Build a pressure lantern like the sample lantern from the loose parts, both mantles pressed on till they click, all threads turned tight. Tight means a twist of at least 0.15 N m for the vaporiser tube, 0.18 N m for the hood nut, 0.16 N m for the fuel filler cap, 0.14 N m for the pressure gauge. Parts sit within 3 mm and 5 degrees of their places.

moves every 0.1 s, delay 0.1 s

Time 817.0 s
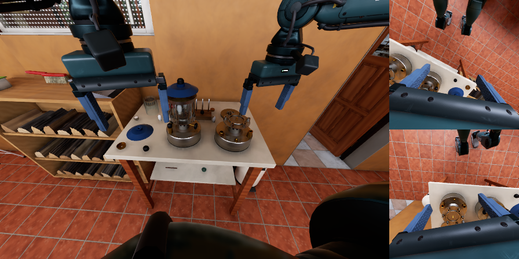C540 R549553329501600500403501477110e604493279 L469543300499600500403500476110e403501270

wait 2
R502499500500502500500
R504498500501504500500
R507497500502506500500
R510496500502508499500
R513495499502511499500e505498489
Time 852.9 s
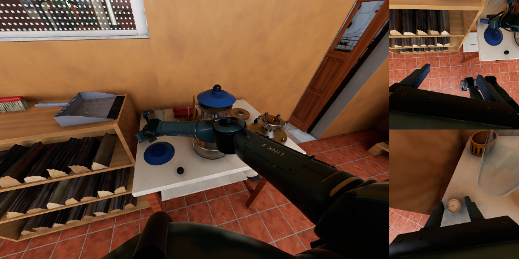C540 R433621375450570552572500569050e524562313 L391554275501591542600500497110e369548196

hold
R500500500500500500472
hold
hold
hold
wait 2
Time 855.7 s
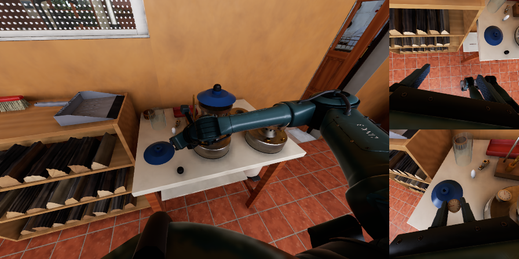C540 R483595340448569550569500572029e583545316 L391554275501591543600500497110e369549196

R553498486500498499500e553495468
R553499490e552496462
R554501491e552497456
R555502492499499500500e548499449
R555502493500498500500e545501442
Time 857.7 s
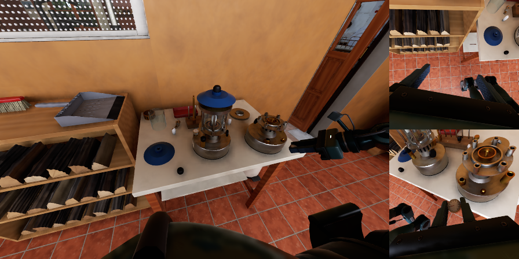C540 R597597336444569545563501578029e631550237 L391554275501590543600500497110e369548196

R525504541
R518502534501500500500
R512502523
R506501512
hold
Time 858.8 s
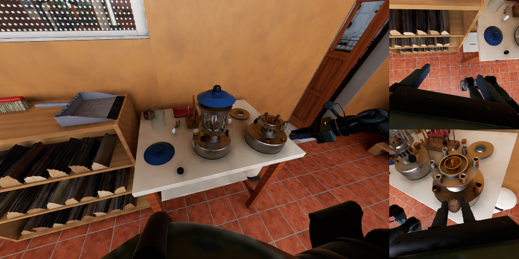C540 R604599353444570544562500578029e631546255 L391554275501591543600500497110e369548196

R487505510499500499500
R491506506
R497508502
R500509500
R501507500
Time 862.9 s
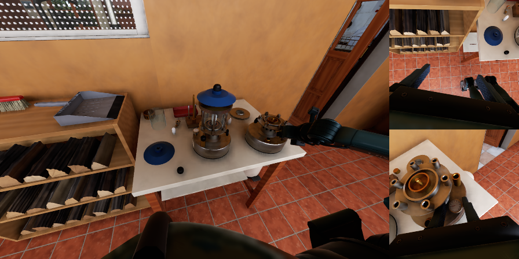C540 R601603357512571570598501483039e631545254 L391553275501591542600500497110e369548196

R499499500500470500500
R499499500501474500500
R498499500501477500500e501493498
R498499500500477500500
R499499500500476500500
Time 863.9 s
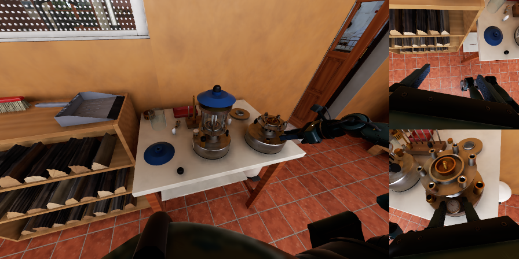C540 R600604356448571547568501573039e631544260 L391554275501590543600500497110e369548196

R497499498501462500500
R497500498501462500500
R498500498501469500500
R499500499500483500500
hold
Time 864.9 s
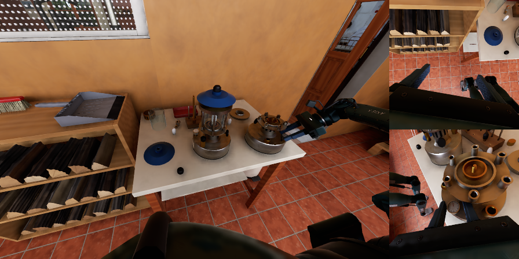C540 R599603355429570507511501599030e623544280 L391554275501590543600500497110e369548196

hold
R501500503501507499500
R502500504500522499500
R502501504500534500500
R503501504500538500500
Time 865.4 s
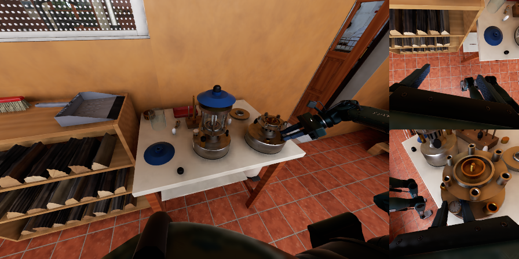C540 R599603355433571521531501595028e628544269 L391554275501590543600500497110e369548196

R504501504500538500500
R504502503500538500500e507503462
R504502502500536500500
R504502502500530500500
R503502501499524500500
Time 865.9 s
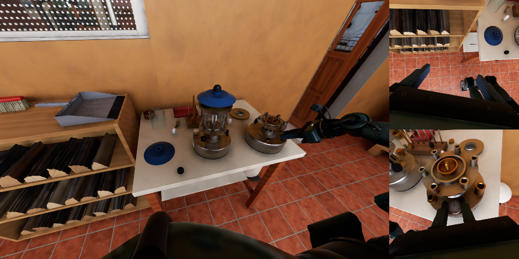C540 R600603357461570559583500555028e632543252 L391554275501590543600500497110e369548196

R503502501499523500500
R502502500500522500500
R502503500500522500500
R502503500500522501500
R502503499499524501500
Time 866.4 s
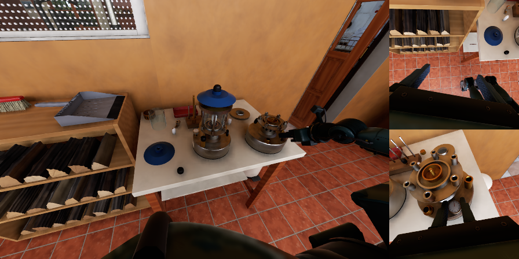C540 R601603357488570570599500517028e632541251 L391554275501590543600500497110e369548196

R502504499499528500500
R501503499499527501500
R500503499500516501500
hold
hold
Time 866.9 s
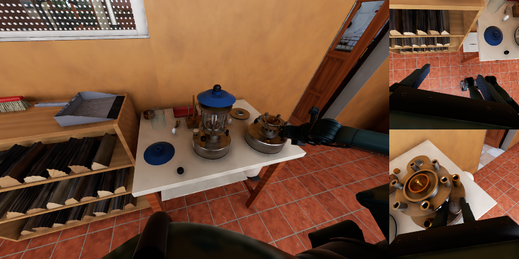C540 R602602357515570570598500478028e631542257 L391554275501591542600500497110e369548196

hold
R499503499499500501510
hold
hold
hold
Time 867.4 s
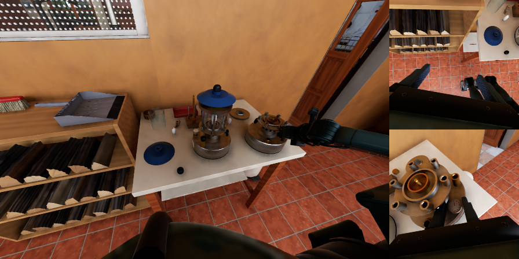C540 R602603357515570569598501478038e631543257 L391554275501591542600500497110e369548196

R500500500500494500500
R499500500499481500500
R499499500500472500500
R498498500501473500500
R498499500501477500500e500489496 Le500499500
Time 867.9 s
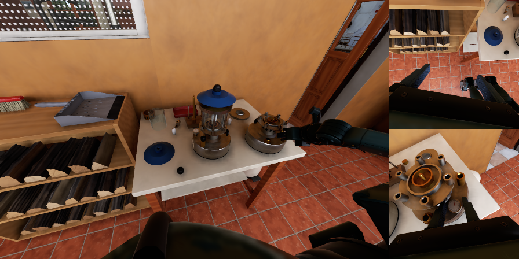C540 R601603357495571570600501507038e632541251 L391554275501590543600500497110e369548196

R499499501500479500500
R500500500500479499500
R498499500500479499500
R498499500500479500500
R498500499500478500500
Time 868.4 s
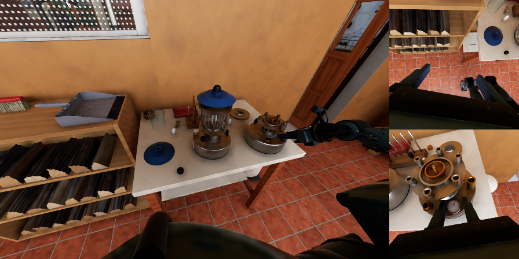C540 R601603357469571563590500544038e632539253 L391554275501590543600500497110e369548196

R497501498500473500500
R496500498500466500500
R497499499501463501500
R497500499501462501500
R497500498501462500500
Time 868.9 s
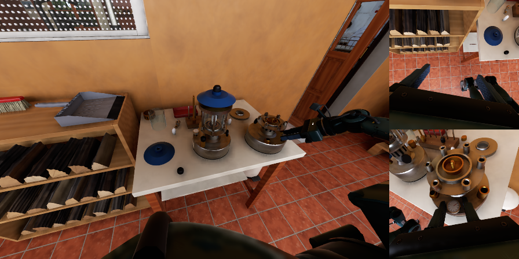C540 R600603356439571537552501585038e629543266 L391554275501590543600500497110e369548196

R498500497501463500500
R499500497500475500500
R500501498500490500500
R500500499500498499500
hold
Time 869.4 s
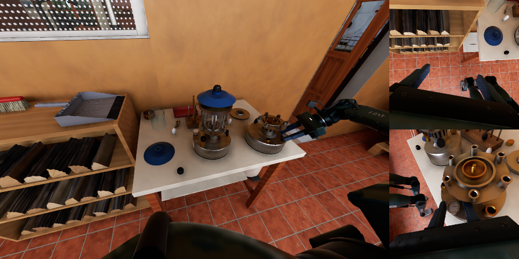C540 R599603355429570508511500599038e624546279 L391554275501591543600500497110e369548196

R500500500
hold
hold
R501501500
hold
hold
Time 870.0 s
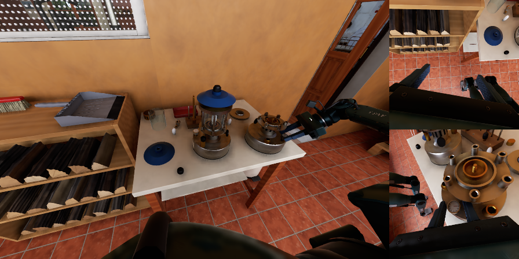C540 R600603355430571508511500599038e624546279 L391554275501591542600500497110e369548196

hold
R500500500500500500479
hold
hold
hold
hold
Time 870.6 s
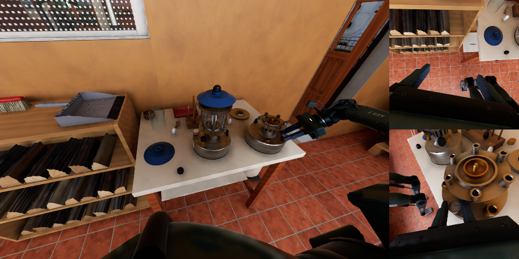C540 R599603355429570507511501599029e624546279 L391554275501590543600500497110e369548196

hold
R501500502500506500500
R501500503500520500500
R502500504500533500500
R503500504500538500500
R503501504500538499500
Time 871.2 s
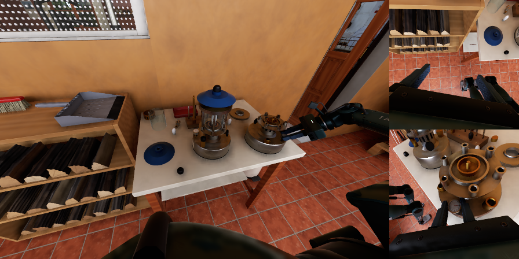C540 R599603355436570530543501590029e629543265 L391554275501590543600500497110e369548196

R504501504499538499500
R504501503500535500500
R504501503500529500500
R503501502500523500500
R503501502500521500500
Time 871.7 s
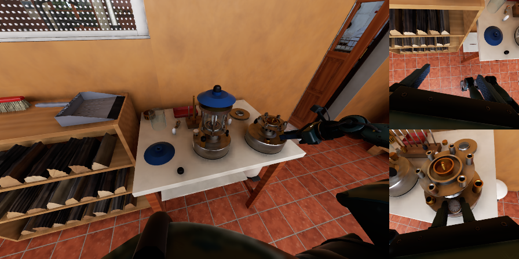C540 R600603356465571561587500549028e632538253 L391554275501590543600500497110e369548196

R503501502500520500500
R502501501500519500500
R502501501500519501500
R502501501500519501500
R502502501500523500500
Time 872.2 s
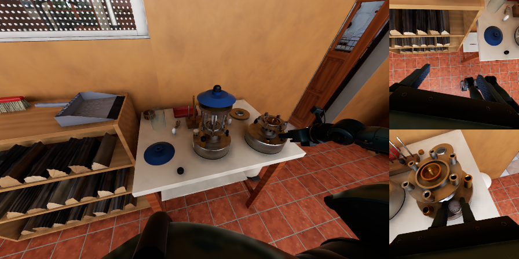C540 R601603357489571570599500516028e631536253 L391554275501591543600500497110e369548196

R502502500500529500500
R502501500500526501500
R501501501500514501500
hold
hold
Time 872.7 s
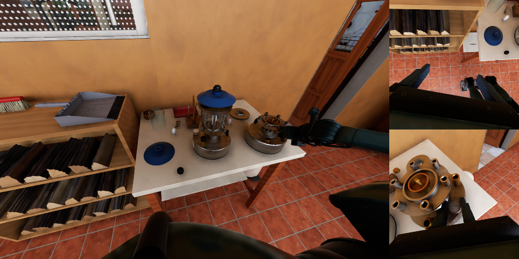C540 R602603357515571569598500479028e631540258 L391554275501590543600500497110e369548196

hold
hold
Re501505499
hold
Re501507498 Le501501501
R500501500
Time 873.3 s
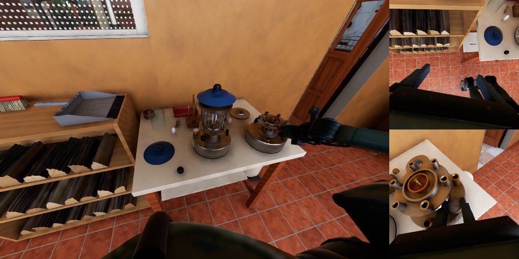C540 R602603357515571569598500479028e631541257 L391553275501590543600500497110e369548196

Re500508499
Re500508498 Le501500500
hold
Re500509498 Le501500500
hold
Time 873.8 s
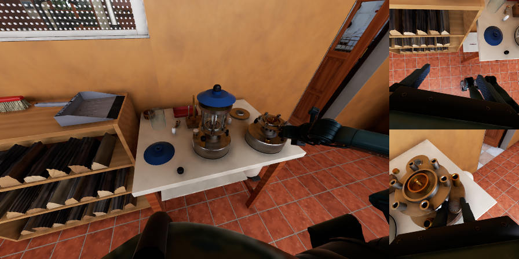C540 R602603357515570569598500479028e631544256 L391554275501590543600500497110e369548196

Re499508497
Re499510497
Re500510496
R500502500e499510498
Re499510498
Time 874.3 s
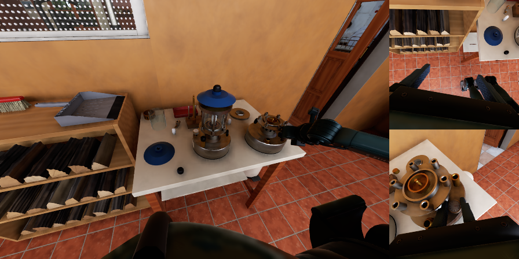C540 R602603357515570569598500479028e631549255 L391554275501590543600500497110e369549196

Re499511497
hold
hold
hold
R500502500500501501510
hold
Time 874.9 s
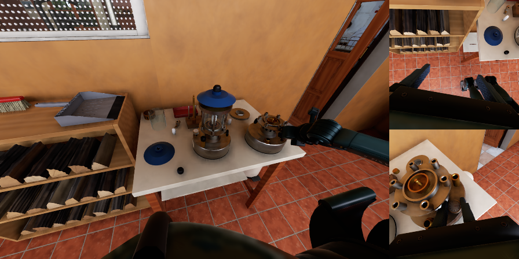C540 R602603357515570570598500479028e631552254 L391554275501590543600500497110e369549196

R500501500500500500500
hold
R500500500500494500500
R499500500500481500500e502499485
R499500500500470500500e503493481
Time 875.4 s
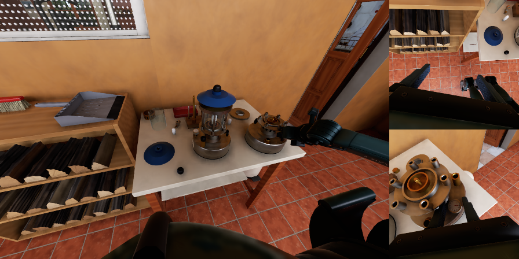C540 R602604357510571570599500485038e631552251 L391554275501591542600500497110e369549196

R499499500500469500500e502489489
R498498501501472500500e502487495
R498499500501474500500
R498500500500474500500
R498499500500474500500
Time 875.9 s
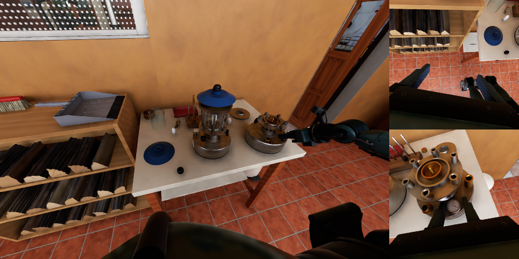C540 R601603357474571566593501537038e632547249 L391554275501591543600500497110e369548196

R497500499500471500500
R496500498500467500500
R496500498501463500500
R497499498501462500500
R497499499501462500500
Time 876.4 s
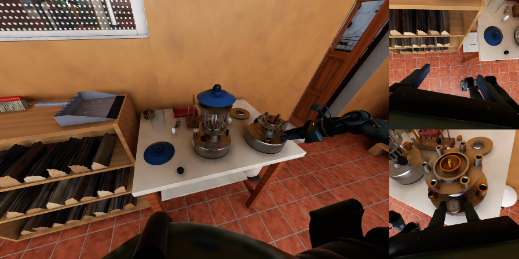C540 R600603356442571540557501582038e630545264 L391554275501590543600500497110e369548196

R497500498500462500500
R498500498500469500500
R499500499500484500500
hold
hold
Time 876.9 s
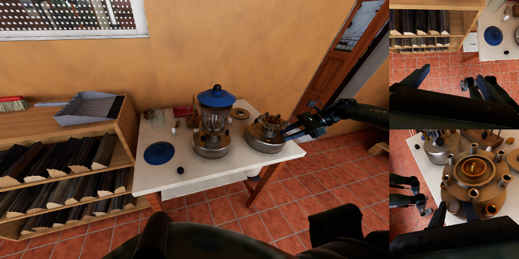C540 R600603355429571507511501599038e623541281 L391554275501591542600500497110e369548196

R500500500500500500500
R500500500
hold
R501500500500500500479
hold
R500500500
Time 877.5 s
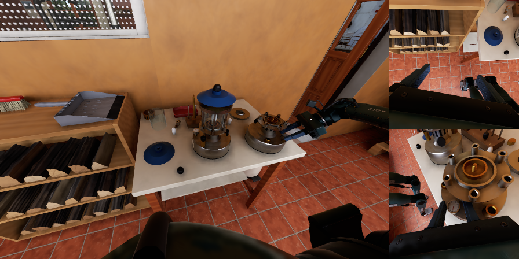C540 R600603355429570507510501599033e623541281 L391554275501591543600500497110e369548196

hold
hold
hold
R500500503501508500500
R501501504501522499500
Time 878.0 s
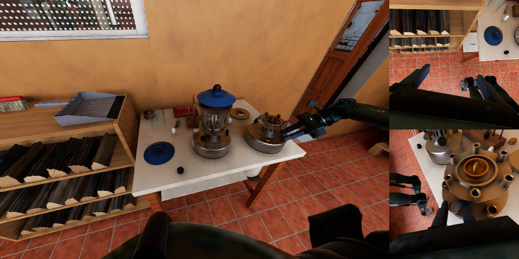C540 R600603355430570509514501599029e624541279 L391554275501590543600500497110e369548196

R502501504500534499500
R503501504500538500500
R503501504500538500500
R504501503500538500500
R504501503500536500500
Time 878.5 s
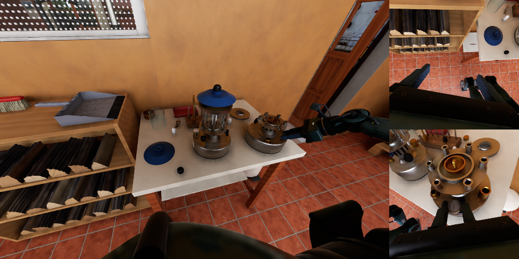C540 R600603356451571550572501570029e631546256 L391554275501590543600500497110e369548197

R504501502500531500500
R503501502500526500500
R503501502500524500500
R503501501500524500500
R503501501500523500500
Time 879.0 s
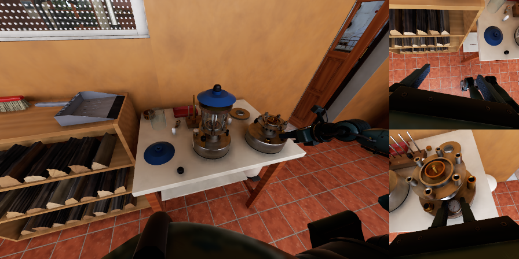C540 R601603357481571568596500526029e632544250 L391554275501590543600500497110e369548196

R503502501500524501500
R503502500500528501500
R503502500500531500500
R502502500500522501500
R501501500500509501500
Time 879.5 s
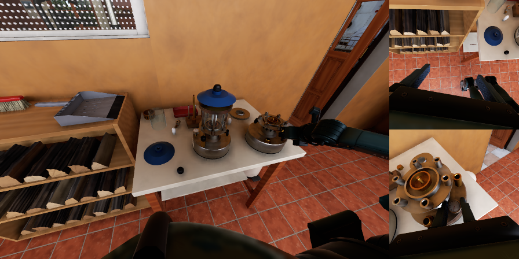C540 R602603357514570570598500480029e631544256 L391554275501591542600500497110e369548196

hold
hold
R500501500500500500510
hold
hold
hold
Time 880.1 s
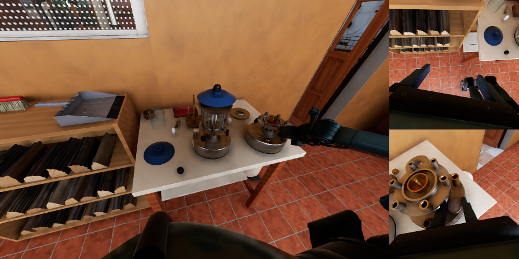C540 R602603357515570570598500479039e631544256 L391554275501591542600500497110e369548196

R500500500499494501500
R499501500499481500500
R498501500500471500500
R498499500501471500500e502493488
R498498500501475500500
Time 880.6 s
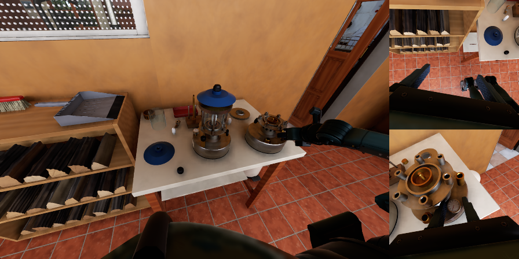C540 R601604357494571570600501508039e632543251 L391554275501590543600500497110e369548196

R499499500500477500500
R499500500500478500500
R498500500500477500500
R497500500500477500500
R497499499501473500500
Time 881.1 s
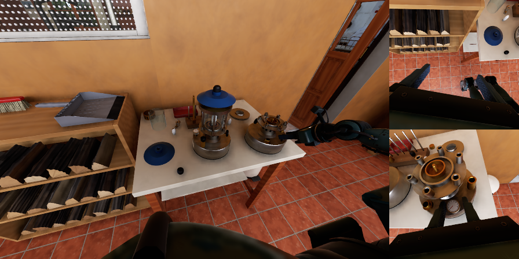C540 R601604357466571562588501548039e632543252 L391554275501591542600500497110e369549196

R497500498500467500500
R497500499500463500500
R496499499501462500500
R497500498501462500500
R498500497501462500500
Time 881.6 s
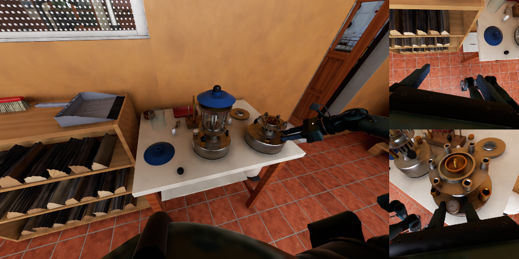C540 R600604356436571530543501590039e628543270 L391554275501590543600500497110e369549196

R498500498500470500500
R499500499500485500500
hold
hold
hold
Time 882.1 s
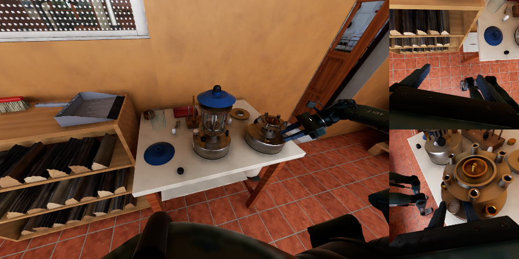C540 R600604355429570507510501599039e623544281 L391554275501590543600500497110e369549196

R500500500500501500479
hold
R500500500500500500500
hold
hold
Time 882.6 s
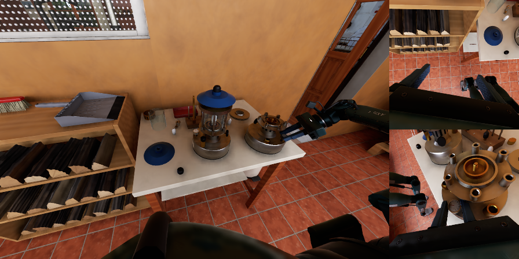C540 R600604355429570507511501599029e623544280 L391554275501590543600500497110e369549196

hold
R500500503500509500500
R501500504500524500500
R502500504500534499500
R503500504500538499500
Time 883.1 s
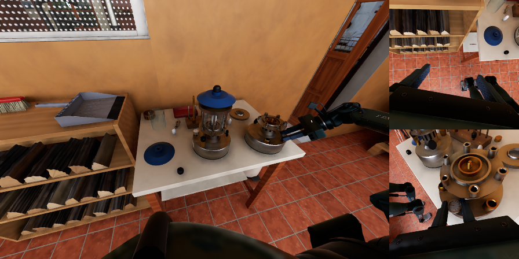C540 R600604355435571527538501592029e628544269 L391554275501590543600500497110e369549196

R503501504500538500500
R504501503500539500500
R504501503500535500500
R504500502500528500500
R503500502500523500500
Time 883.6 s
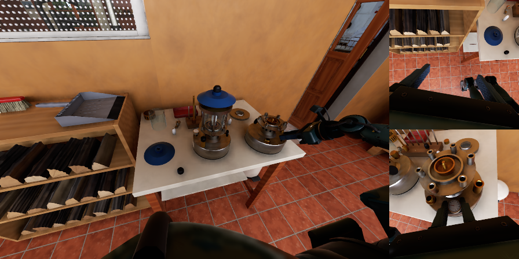C540 R600604356464571560586500551029e632542253 L391554275501590543600500497110e369549196

R503501502500522500500
R503501501500521500500
R502501501500521501500
R502501501500521501500
R502501500500523500500
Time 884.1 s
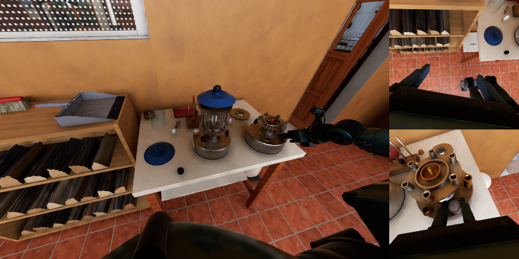C540 R601604357490571570599500514029e632540252 L391554275501590543600500497110e369549196

R503502500500528500500
R503501500500528501500
R502501500500518501500
hold
hold
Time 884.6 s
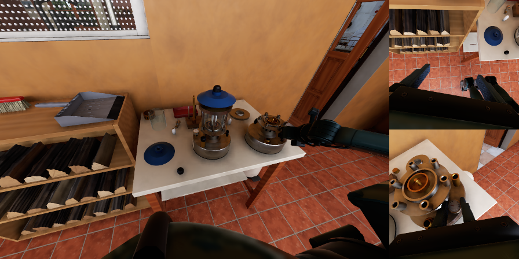C540 R602604357515571569598500479028e631542257 L391554275501591542600500497110e369549196

hold
R500501500500500500510
hold
hold
hold
